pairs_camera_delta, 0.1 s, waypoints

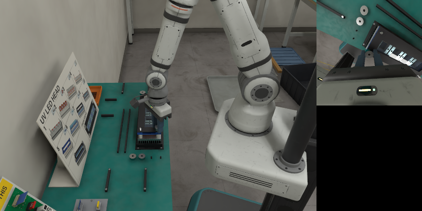R -2 81 1044, 1 79 61, -55 -50 66, 24. Base. Camera 1600, -1 -79 -61

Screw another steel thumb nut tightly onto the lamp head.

position x=+0 y=-1 z=+0 rotation rx=-0.1 ry=-5.7 rz=-4.4 grip=+10 | base forward=+1 left=+0 turn_left=+0.0
